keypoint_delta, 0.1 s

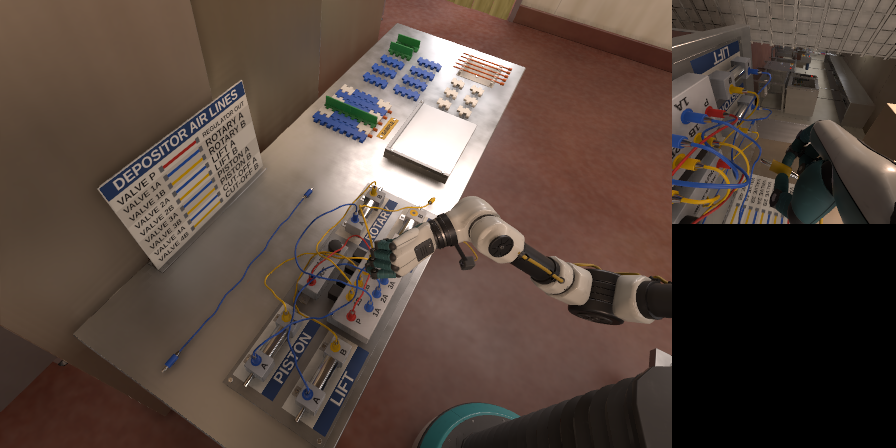R 110 658 391, -80 52 31, -44 -15 -88, 2, tips 19 34 106, 18 58 107, 7 45 63, -10 43 56, -22 41 51. Base. Camera 1688, 6 81 58, 100 -7 0

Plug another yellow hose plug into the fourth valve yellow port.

R529526559481470496488474502t500502499i501496499m500500501r499500499l500499501 B500500500
